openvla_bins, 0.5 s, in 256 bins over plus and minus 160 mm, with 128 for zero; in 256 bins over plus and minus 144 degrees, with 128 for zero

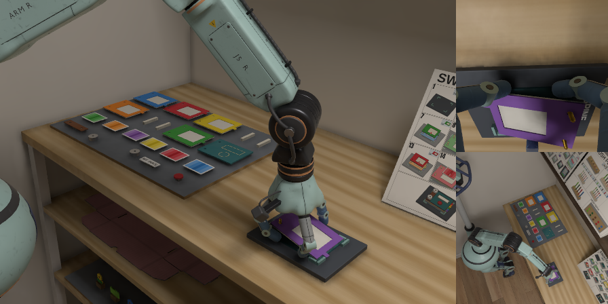R 123 163 936, 7 86 51, -23 -49 84, 85, tips 0 -35 137, 29 17 136, -71 42 145. Base. Camera 580, 2 -90 -44

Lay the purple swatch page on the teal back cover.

128 128 128 128 128 128 162 128 128 128 128 128 128 122 130 125 128 128 128
